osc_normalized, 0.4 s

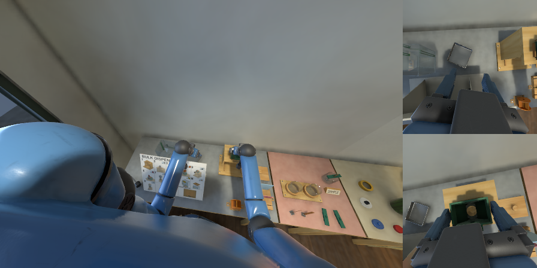R 603 -24 234, 49 12 -86, 25 -97 1, 94. L 469 240 253, 42 0 -91, 0 -100 0, 62. Base. Camera 99 29 1003, 56 23 -79, 39 -92 0

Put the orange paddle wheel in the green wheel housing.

[-0.089, -0.025, 0.253, -0.009, 0.040, 0.000, -0.15, 0.000, 0.000, 0.000, 0.000, 0.000, 0.000, -0.31, 0.000, 0.000, 0.000]
